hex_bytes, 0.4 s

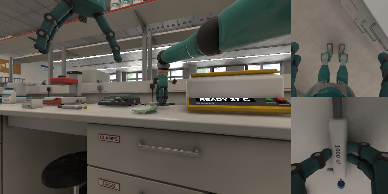R 78 31 670, -7 97 25, 25 26 -93, 22, tips 0 -21 145, 12 19 146, -12 18 146. L -138 -103 275, 0 100 0, 90 0 44, 126, tips 0 75 145, 12 -74 147, -12 -74 147. Camera 64, 0 0 100, 100 0 0

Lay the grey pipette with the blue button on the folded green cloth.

65F9426017E97C0725F27800800800800800800800800800800800800800800800000800800800800800800800800800
